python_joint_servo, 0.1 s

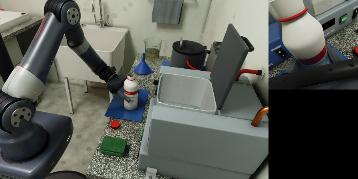R joints -72 55 91 -74 74 -35, 389 346 78, 86 -36 -37, -38 -92 0, 65. Torso joints 570. Camera 523 -347 646, -14 79 -60, 98 20 3
arm.servo_j([-1.257, 0.962, 1.584, -1.285, 1.299, -0.618])
arm.gripper.move(0.065)
torso.move(0.570)

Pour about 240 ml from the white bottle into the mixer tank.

arm.servo_j([-1.257, 0.962, 1.587, -1.287, 1.297, -0.616])
arm.gripper.move(0.055)
